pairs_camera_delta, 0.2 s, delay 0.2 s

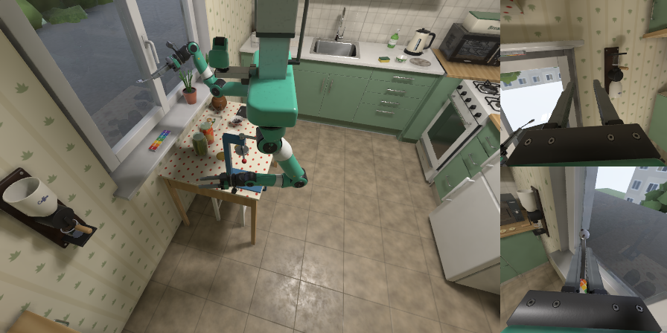R -491 -464 1144, -78 62 -7, -54 -63 56, 8. L -243 82 1119, -99 8 7, 2 75 -66, 38. Base. Camera 1174, 0 -67 -75

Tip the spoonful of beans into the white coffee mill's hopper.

R: position x=-1 y=+1 z=-1 rotation rx=-0.1 ry=+0.0 rz=+0.1 grip=-8 | L: position x=-1 y=+1 z=-1 rotation rx=-0.1 ry=+0.0 rz=+0.0 | base forward=+28 left=+57 turn_left=+3.0
